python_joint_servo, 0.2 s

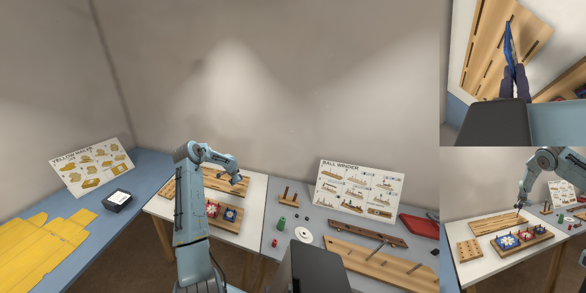R joints 55 59 -43 90 50 31 7, 136 -645 146, -12 -42 -90, -68 69 -23, 6. Torso joints 584. Base. Camera -29 99 817, 30 -82 -50, -94 -34 0
arm.servo_j([0.952, 1.027, -0.752, 1.569, 0.874, 0.534, 0.128])
arm.gripper.move(0.006)
torso.move(0.584)
base.move(0.000, 0.000, 0.000)

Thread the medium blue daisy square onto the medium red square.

arm.servo_j([0.914, 0.947, -0.668, 1.742, 1.017, 0.237, -0.113])
arm.gripper.move(0.000)
